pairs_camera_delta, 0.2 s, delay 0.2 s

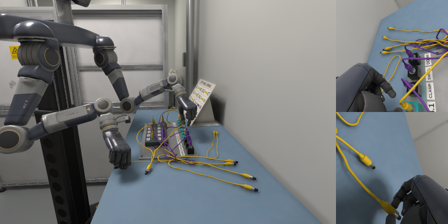R -180 208 673, -15 99 6, 78 15 -60, 2, tips 18 34 106, 18 59 108, 6 44 65, -10 42 58, -22 41 53. L 92 56 939, 3 97 24, -55 -18 82, 9, tips 15 -30 124, 15 -64 125, 7 -43 74, -10 -40 66, -21 -39 59. Base. Camera 405, -1 -96 -26

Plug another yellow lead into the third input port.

R: position x=+0 y=+16 z=+4 grip=-2 thumb thumb_x=+0 thumb_y=+3 thumb_z=-1 index index_x=+1 index_y=-4 index_z=-2 middle middle_x=+0 middle_y=+0 middle_z=+0 ring ring_x=+0 ring_y=+0 ring_z=+0 little little_x=+0 little_y=+0 little_z=+0 | L: position x=+0 y=+0 z=+0 grip=-1 thumb thumb_x=+0 thumb_y=+0 thumb_z=+0 index index_x=+0 index_y=+0 index_z=+1 middle middle_x=+0 middle_y=+0 middle_z=+0 ring ring_x=+0 ring_y=+0 ring_z=+0 little little_x=+0 little_y=+0 little_z=+0 | base forward=+0 left=+0 turn_left=+0.0
